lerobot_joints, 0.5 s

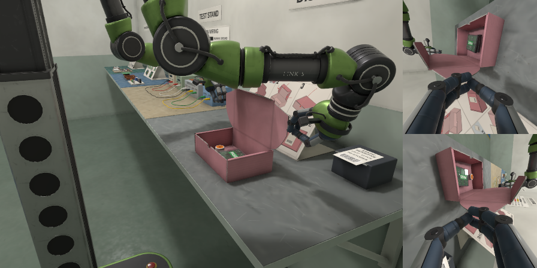R joints 29 13 76 18 -98 -116, 493 -288 170, 3 86 -50, 1 50 86, 0, tips 0 -4 143, 12 6 146, -12 4 146. L joints 10 8 82 20 -94 -101, 504 136 169, -2 -87 -50, 1 50 -87, 0, tips 0 4 145, 12 -5 146, -12 -6 146. Torso joints 823. Base. Camera 4 -766 403, 39 85 -35, 91 -42 -2
{"right_j1.pos": 28.9, "right_j2.pos": 13.2, "right_j3.pos": 75.8, "right_j4.pos": 17.7, "right_j5.pos": -97.7, "right_j6.pos": -116.2, "right_grip.pos": 0, "right_thumb_x.pos": 0.0, "right_thumb_y.pos": -3.6, "right_thumb_z.pos": 142.6, "right_index_x.pos": 11.5, "right_index_y.pos": 5.5, "right_index_z.pos": 145.7, "right_middle_x.pos": -11.5, "right_middle_y.pos": 4.4, "right_middle_z.pos": 146.4, "left_j1.pos": 9.9, "left_j2.pos": 7.8, "left_j3.pos": 82.3, "left_j4.pos": 20.0, "left_j5.pos": -93.7, "left_j6.pos": -100.5, "left_grip.pos": 0, "left_thumb_x.pos": 0.0, "left_thumb_y.pos": 3.8, "left_thumb_z.pos": 144.6, "left_index_x.pos": 11.5, "left_index_y.pos": -5.4, "left_index_z.pos": 146.4, "left_middle_x.pos": -11.5, "left_middle_y.pos": -6.0, "left_middle_z.pos": 145.9, "t1.pos": 823.2, "forward.pos": 0.0, "left.pos": 0.0, "turn_left.pos": 0.0}

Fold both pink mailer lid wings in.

{"right_j1.pos": 25.7, "right_j2.pos": 11.8, "right_j3.pos": 77.2, "right_j4.pos": 18.6, "right_j5.pos": -96.9, "right_j6.pos": -113.6, "right_grip.pos": 0, "right_thumb_x.pos": 0.0, "right_thumb_y.pos": -4.8, "right_thumb_z.pos": 143.2, "right_index_x.pos": 11.5, "right_index_y.pos": 5.9, "right_index_z.pos": 145.3, "right_middle_x.pos": -11.5, "right_middle_y.pos": 3.4, "right_middle_z.pos": 146.4, "left_j1.pos": 6.9, "left_j2.pos": 7.0, "left_j3.pos": 83.4, "left_j4.pos": 20.1, "left_j5.pos": -92.9, "left_j6.pos": -97.7, "left_grip.pos": 0, "left_thumb_x.pos": 0.0, "left_thumb_y.pos": 2.2, "left_thumb_z.pos": 143.4, "left_index_x.pos": 11.5, "left_index_y.pos": -5.0, "left_index_z.pos": 145.7, "left_middle_x.pos": -11.5, "left_middle_y.pos": -5.4, "left_middle_z.pos": 145.3, "t1.pos": 823.2, "forward.pos": 0.0, "left.pos": 0.1, "turn_left.pos": 0.0}
